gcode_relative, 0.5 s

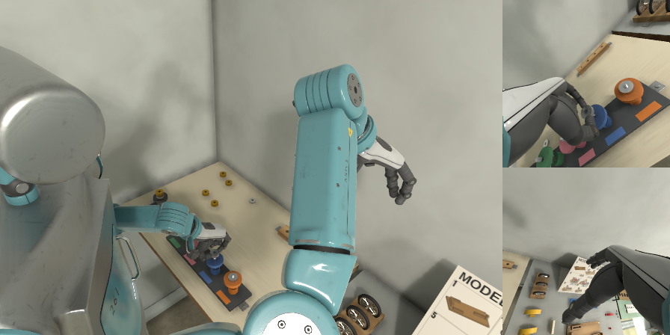R 552 -30 1295, 0 0 -100, 100 0 0, 96, tips 15 -12 123, 21 106 124, 4 106 125. L 325 247 880, 0 0 -100, -88 -47 0, 10, tips 18 -29 107, 18 -64 107, 7 -44 63. Base. Camera 261 -415 1670, 19 79 -59, 98 -22 3

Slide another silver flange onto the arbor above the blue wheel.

T2 G91 G1 X-0.2 Y0.7 Z-10.7 A0.0 B0.0 C0.0 S0.0
